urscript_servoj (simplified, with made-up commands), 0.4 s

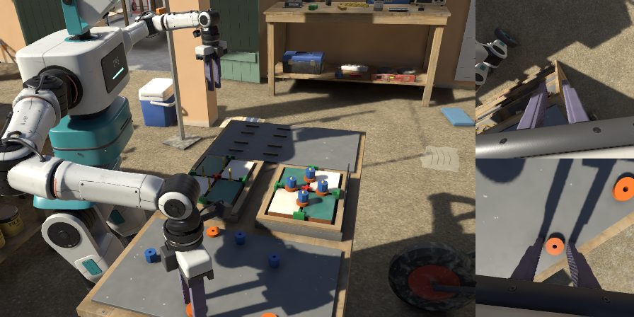R joints 80 79 -87 75 -90 83 -34, 420 -584 21, 0 0 -100, 49 -87 0, 45. L joints 101 82 -92 113 95 -98 -6, 377 411 126, 0 0 -100, 60 80 0, 29. Torso joints 367. Camera 556 -1146 659, -6 87 -48, 100 4 -4
right: servoj([1.3932, 1.3870, -1.5235, 1.3124, -1.5671, 1.4415, -0.5853])
right: rq_move(165)
left: servoj([1.7707, 1.4360, -1.6120, 1.9659, 1.6560, -1.7022, -0.1079])
left: rq_move(197)
set_torso([0.367])

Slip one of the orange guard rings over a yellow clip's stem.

right: servoj([1.4038, 1.3909, -1.5156, 1.3263, -1.5710, 1.4597, -0.5752])
right: rq_move(255)
